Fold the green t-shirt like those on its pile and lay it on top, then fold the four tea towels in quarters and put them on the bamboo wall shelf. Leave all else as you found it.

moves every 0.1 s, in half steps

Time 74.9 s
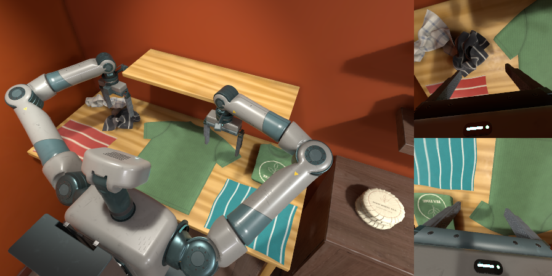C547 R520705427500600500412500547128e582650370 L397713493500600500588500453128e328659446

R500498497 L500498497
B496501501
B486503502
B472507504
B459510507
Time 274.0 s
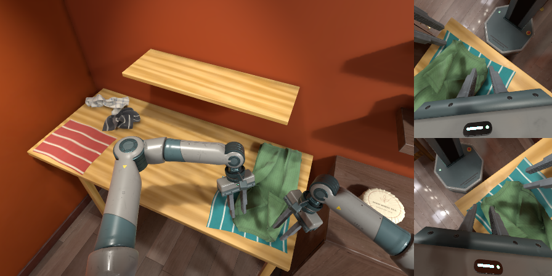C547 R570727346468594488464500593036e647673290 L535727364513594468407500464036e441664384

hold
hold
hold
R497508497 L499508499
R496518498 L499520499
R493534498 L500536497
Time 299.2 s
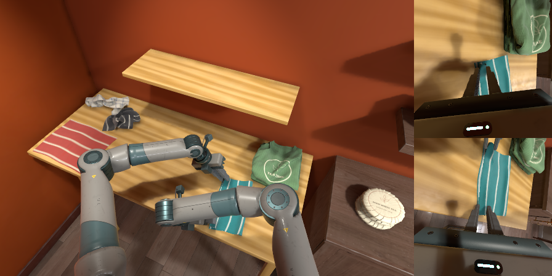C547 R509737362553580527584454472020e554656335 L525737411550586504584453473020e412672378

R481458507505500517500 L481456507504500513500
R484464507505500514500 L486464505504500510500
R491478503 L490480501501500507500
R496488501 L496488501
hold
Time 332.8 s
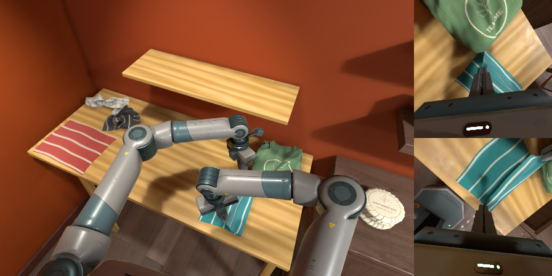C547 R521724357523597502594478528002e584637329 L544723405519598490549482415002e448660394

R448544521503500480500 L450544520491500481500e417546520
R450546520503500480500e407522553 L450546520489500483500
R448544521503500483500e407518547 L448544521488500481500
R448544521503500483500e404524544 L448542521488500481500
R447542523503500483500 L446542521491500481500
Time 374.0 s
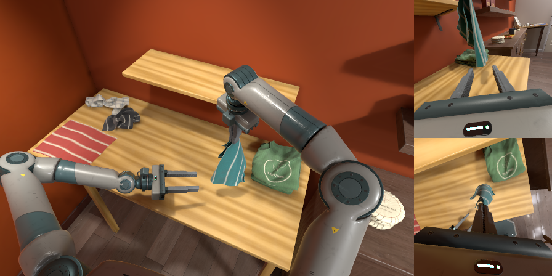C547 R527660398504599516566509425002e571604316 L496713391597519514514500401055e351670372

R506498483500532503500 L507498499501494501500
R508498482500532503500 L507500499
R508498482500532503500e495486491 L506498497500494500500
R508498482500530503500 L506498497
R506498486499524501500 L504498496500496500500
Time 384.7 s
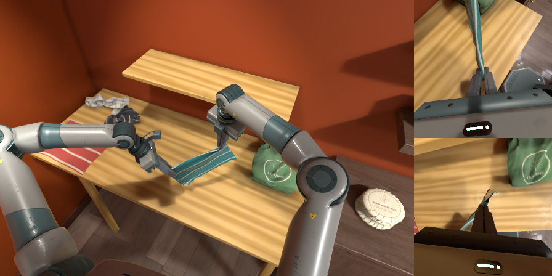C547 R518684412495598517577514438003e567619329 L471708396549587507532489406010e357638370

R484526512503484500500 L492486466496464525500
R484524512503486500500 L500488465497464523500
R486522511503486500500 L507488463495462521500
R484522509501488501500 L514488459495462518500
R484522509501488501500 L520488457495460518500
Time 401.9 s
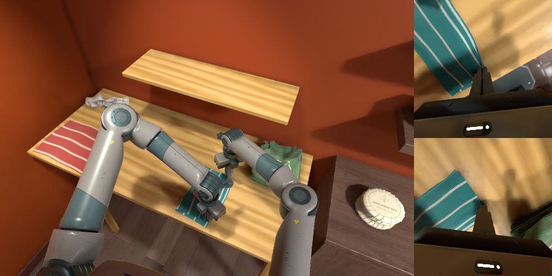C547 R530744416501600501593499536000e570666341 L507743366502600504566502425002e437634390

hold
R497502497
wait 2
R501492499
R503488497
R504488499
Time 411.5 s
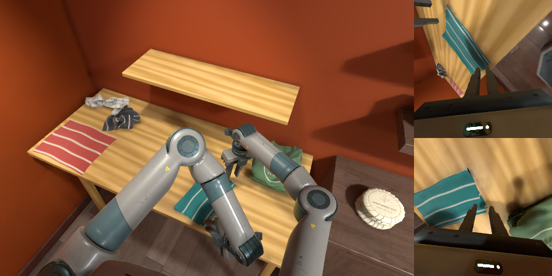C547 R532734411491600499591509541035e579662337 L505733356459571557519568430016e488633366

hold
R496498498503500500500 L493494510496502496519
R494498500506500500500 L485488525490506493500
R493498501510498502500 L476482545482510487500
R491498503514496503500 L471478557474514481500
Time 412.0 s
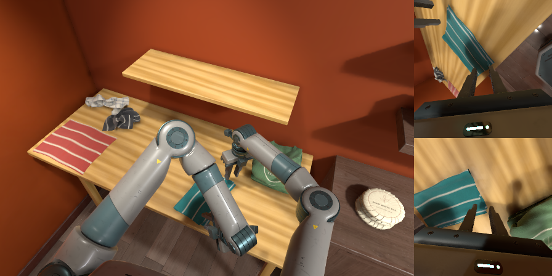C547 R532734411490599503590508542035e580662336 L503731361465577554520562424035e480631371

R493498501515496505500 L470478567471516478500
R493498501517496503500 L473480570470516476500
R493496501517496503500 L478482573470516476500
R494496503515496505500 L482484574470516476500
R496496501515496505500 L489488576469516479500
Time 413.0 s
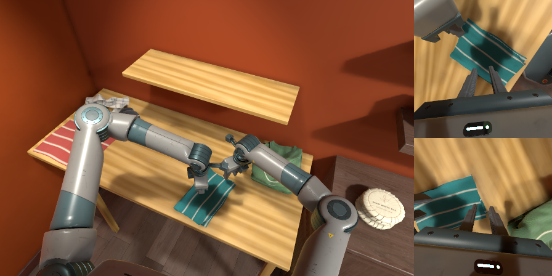C547 R530734412485597521588504547035e591663330 L499727395504599516509516402035e417637392

L524514604478522482500
L530520604479522484500
R500498497499500499500 L534524600482520484500e508564514
L538526596482520484500e522558512
L535522580486516485500e532552511
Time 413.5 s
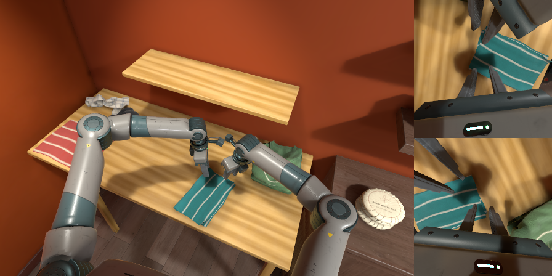C547 R530734412486597520588503547035e590663330 L506732418517599498494499400035e413650395

L529518560490512490500
L519510534496508493500
hold
hold
hold
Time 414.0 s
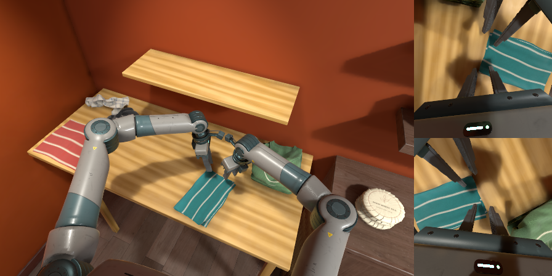C547 R530734412486597520588503547035e590663330 L509734424520598494490496401035e416655396

hold
hold
hold
hold
L503496497
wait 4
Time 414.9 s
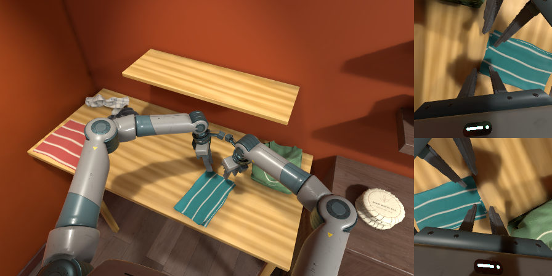C547 R530734412486597520588503547035e590663330 L509734424520598494490496401035e417655396

R502514496 L504512499
R504542493 L508540503
R506560492 L511558503
R506558495 L508558503
R502542496 L504542499
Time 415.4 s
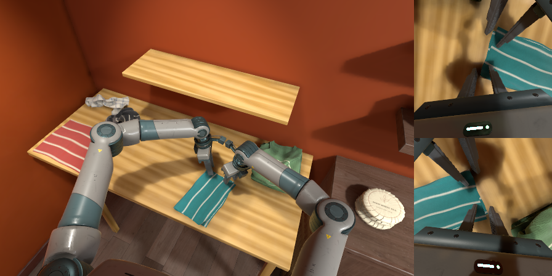C547 R531743412485597520588504547035e591668330 L511743425520598494490496401035e419660397

R500524497 L500524497
R500512497500500500500 L500512497
L500508497
R500508497 L499506499
L499504499
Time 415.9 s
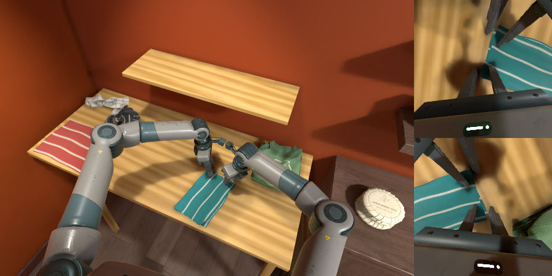C547 R531744412485597520588504547035e591670330 L511744425521598494490496401035e419662397

R500506497
hold
L500506497
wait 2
R496506496500500500490 L499504496501500501465
R493504493500500500490 L499504490
R489504491500500500490 L499504487
R489506491499500499490 L496506487
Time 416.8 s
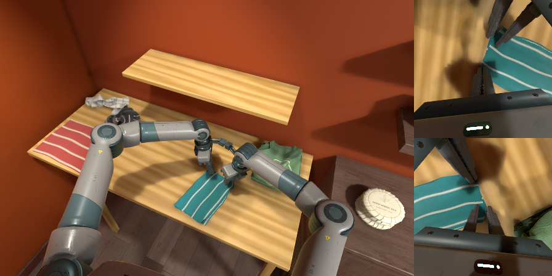C547 R530744411485597520588504547023e591670330 L511744424520598495490497401003e419662397

R489506491499500499490 L496504487
R492506491499500499492 L496504487
R493506493499500499493
R497504494
L497506494
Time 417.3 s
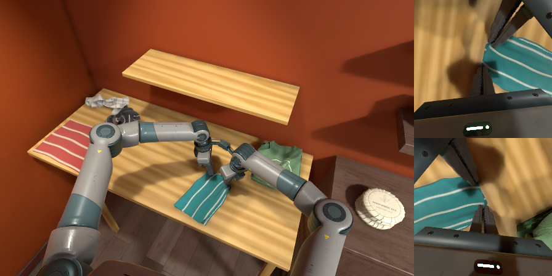C547 R528744410485597520588504547006e590669330 L511744422520598495490497401003e418661397

R499506496500500500500
L497504494
R500506497500500500490
hold
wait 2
R500498494 L496496496
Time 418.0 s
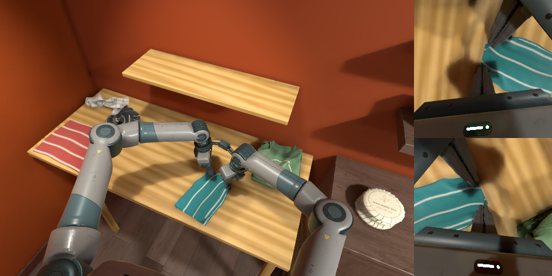C547 R528744410485597520588504547003e590669330 L510744422520598495490497401003e418661397

R497488491 L495486494
R496472490 L493472493
R495458489 L492458491
R496456490 L493456490
R497464491 L493464490
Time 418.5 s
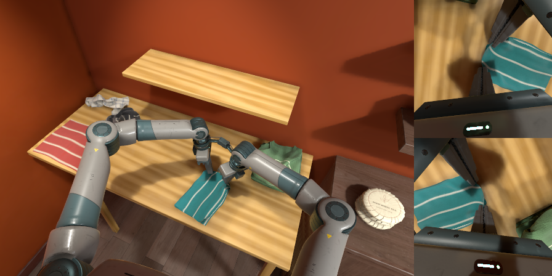C547 R527739409485597520588504547003e591666330 L509739421520598495490497401003e416659397

R499478493 L496478493
hold
hold
hold
R496484490501496499500 L496484490501502499500
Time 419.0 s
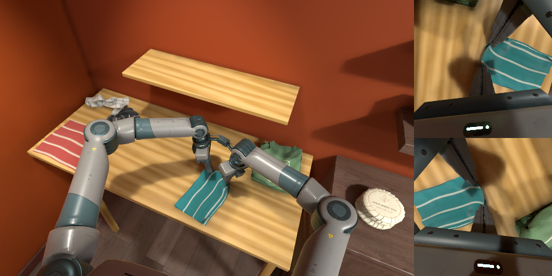C547 R527736408485597520588504547003e591665330 L509736420520598494490497401003e415657397

R491466481504494496500 L489466480504504499500
R484440471506488492500 L483442467507508499500e472466494
R478422463506486492500 L477422458509510497500e466452491
R476410457506480492500 L474412453509514497500e464448488
R479408454504476493500 L474408453509516497500e462452486
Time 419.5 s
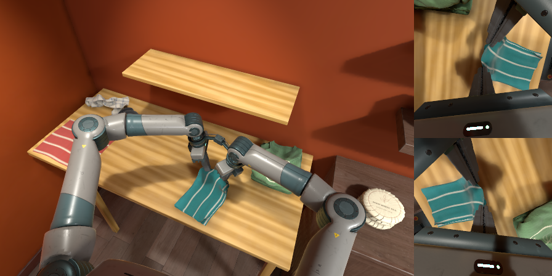C547 R524726404488597522585499553003e592656328 L506726415522598498485501401003e408649395

R479408454504474493500 L476408451506518497500e468456486
R480408456503472494500 L479406451504518499500e469456485
R481406457504470496500 L480404453504520499500e478456485
R486402461504466496500 L483402458506520500500e482456484
R495398472506466495500 L490400469507520499500e491454484
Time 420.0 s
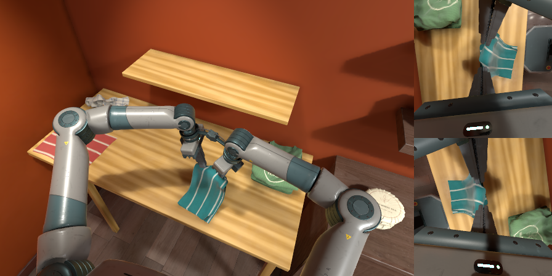C547 R519704394487596524570492571003e594644324 L501704405524597500471507405003e401639391

R502396482504464493500 L499396479509520497500
R510394488506466492500 L508396485511520497500
R516398491509468492500 L515398486513518499500
R517414492509472492500 L516412488511514497500
R517432492507478493500 L514430489510510499500
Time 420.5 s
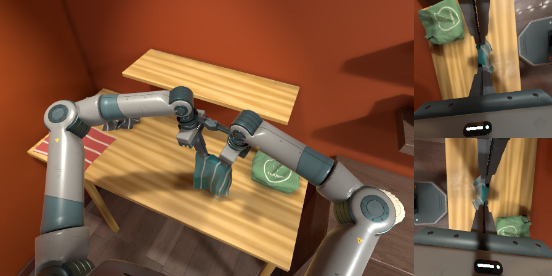C547 R520684391486596525552486584003e594634320 L502684402525597504459514410003e402629388

R511458495 L509460492
L504480496503504500500
hold
hold
hold
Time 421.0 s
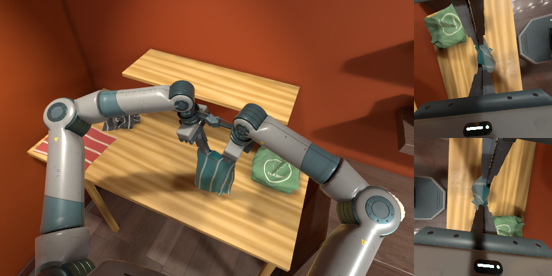C547 R522677391486596526545482588003e594632319 L503677401526596506456517412003e403627387

hold
hold
hold
hold
R501494499 L500494497e503492500
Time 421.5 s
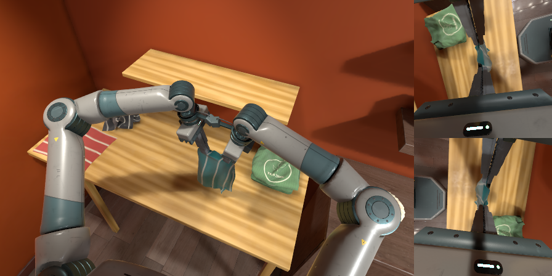C547 R522677391486596526545482587003e594632319 L503677401526596506456517412003e403627387

R501482499e499484501 L500482497e503480500
R500466497e499468501 L500466497e503466500
R500452497e499456501 L500452497e504456502
R500440497e499446501 L500438497e506448500
R500432497e496442501 L500432497e506444500
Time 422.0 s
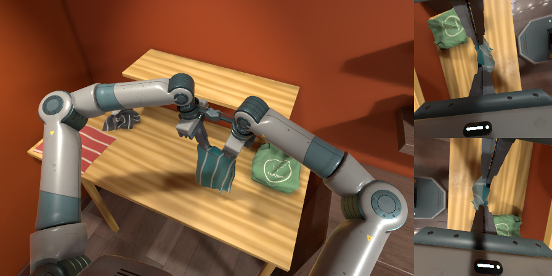C547 R522670391486595526545482587003e594625319 L503670401526596506456517412003e402620387

R502434496e496444501 L500434497e506446500
R502440496e499450501 L500440497e506448500
R500448497e500454503 L500448497e504452502
R500450497e500454503 L500450497e503452503
R500446497e500452503 L500448497e504450502
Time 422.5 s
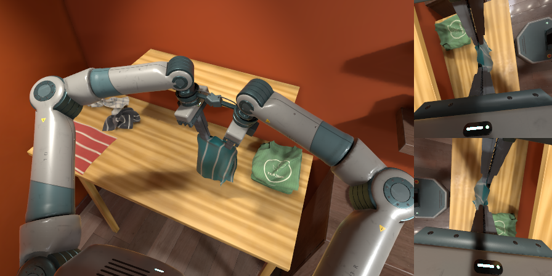C547 R522658391486596526545482587003e594613319 L503658401526596506456517412003e403608387

R500446497e500452503 L500446497e504450502
R500444497e499450501 L500444497e504450502
R500448497e500452503 L500448497e504454502
R500450497e500454503 L500450497e503454503
R500450497e500454503 L500450497e503452503
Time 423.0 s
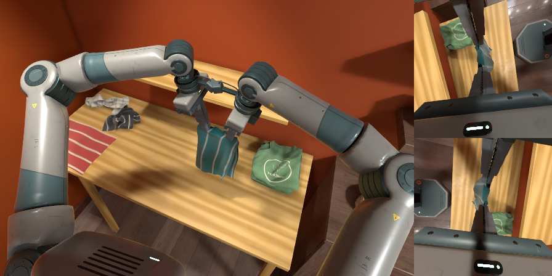C547 R522647391486595526545482587003e594601319 L503647401526596506456517412003e403597387

R500454497e501456504 L500452497e503454503
R502462496e503462503 L500462497e503460503
hold
R502490496500498500500
hold
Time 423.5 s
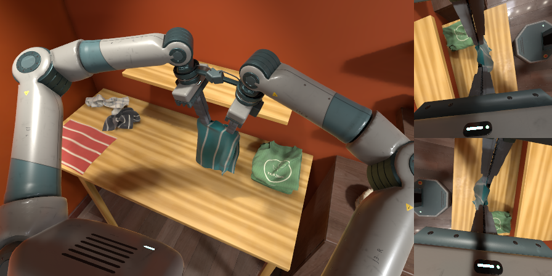C547 R522640391486596526545482588003e594594319 L503640401526596506456517412003e402589387

hold
hold
R500496497 L499496496
hold
hold
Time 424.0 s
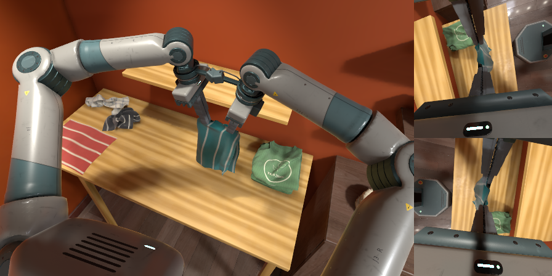C547 R522640391486596526544482588003e594594319 L503640401526596506456517412003e402589387

hold
R514488500503500497500 L513488499503500500500
R528476504507498496500 L527476502506500497500
R551460507511496495500 L549458506513500496500
R565448510514494492500 L563446509516500493500
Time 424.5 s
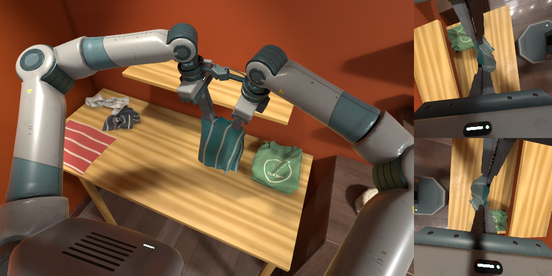C547 R527636393488595530543478588003e596593317 L508636402528596510456521413003e406587387

R575440515516494491500 L575440512519502493500
R577438518517494489500 L577440515520502492500
R577438521519494488500 L576440519521500491500e564466486
R576440525522494488500 L576440522523500489500e560466485
R576442530522494488500 L576440528524500491500
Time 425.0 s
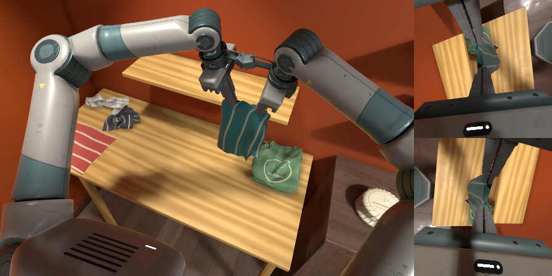C547 R544623398493591542536463586003e601590310 L525623406533592523457536417003e418580384

R575446536523492487500 L575444533526502489500
R571454549524492485500 L571454546529502489500
R568464563527492485500 L565466560530502488500
R557478575527494485500 L556478574527500488500e535506500
R549488583526496487500 L547488582527502488500e531512504
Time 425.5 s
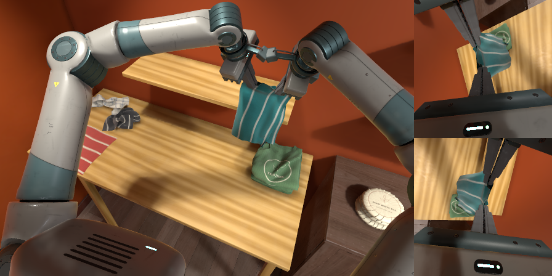C547 R558616408498583556528447580003e605590306 L539616417539584538459553426003e429577382

R541494587523498487500 L540494589523502489500e529520508
R538496590522498488500 L538496590521502491500e532526511
R537496589519500491500 L537496592520500492500e538528511
R537496589517500492500 L537498592519500493500e539532510
R537496589516500493500 L537498589517500492500e546532508
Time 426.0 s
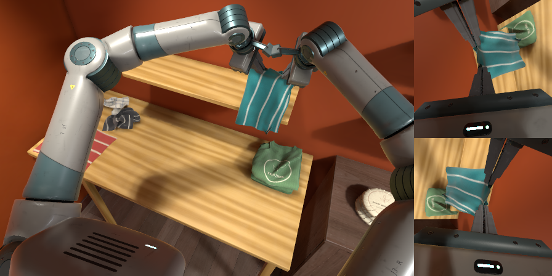C547 R567615428503574567522434572003e602594312 L548615436544575550462566435003e436581384

R539498587516500493500 L537500589516500493500e551534507
R536500587514502495500 L537500589513500493500e556536504
R537502586513502493500 L537502589511500495500
R537506586511500495500 L536506587511500495500
R536506584511500495500 L536508584511500495500
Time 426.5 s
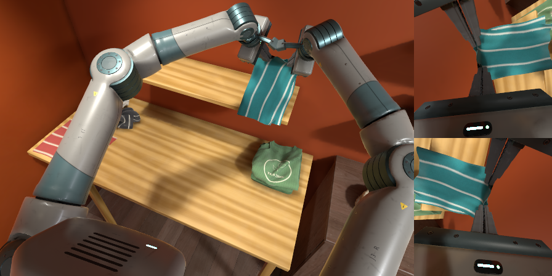C547 R576616449506567574519427565003e594597321 L557616458547568556464573442003e448588384

R532506572510500496500 L530508573511498495500
R522506556510502496500 L522506556
R512502530 L512502533507498496500
L503500511
hold
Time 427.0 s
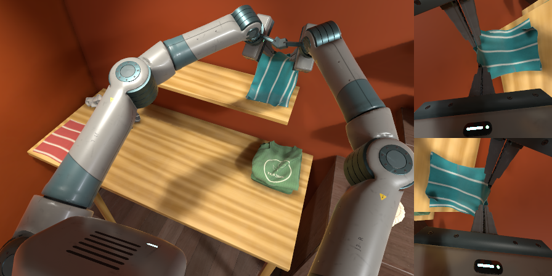C547 R580617459508564577518423562003e588600326 L561617467548564559466576445003e457593384

R497498497
hold
hold
hold
hold
L496498496
